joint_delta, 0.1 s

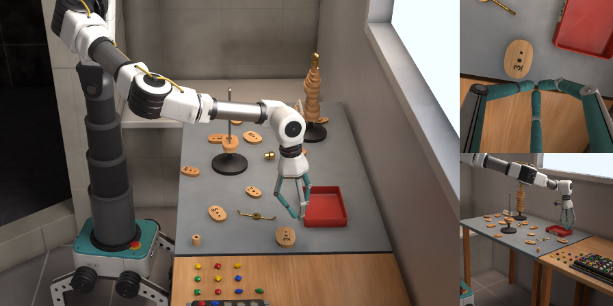R joints 71 45 -86 68 73 -69 33, 704 -418 100, 15 -6 -99, 98 -12 16, 6, tips 0 -10 199, 8 4 200, -8 4 199. Torso joints 482. Base. Camera 720 -1942 1285, -12 83 -54, 99 14 0

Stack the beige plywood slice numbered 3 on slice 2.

R513519503530530456448501t500500500i500500500m500500500 B500500500
